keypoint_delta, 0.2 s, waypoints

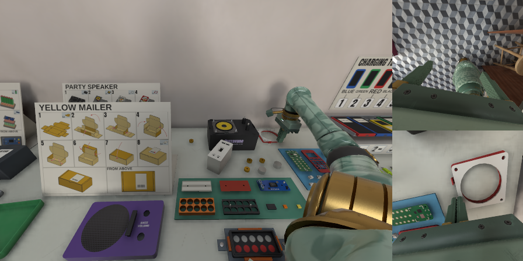R 401 421 548, 0 100 1, -2 -1 100, 1. L -425 306 -338, 0 100 1, 20 -1 98, 110. Base. Head -44 34. Camera 1263, 0 56 83, 100 0 0

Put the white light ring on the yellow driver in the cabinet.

R500440500500500505500500495 L499499499 B500500499 E503501
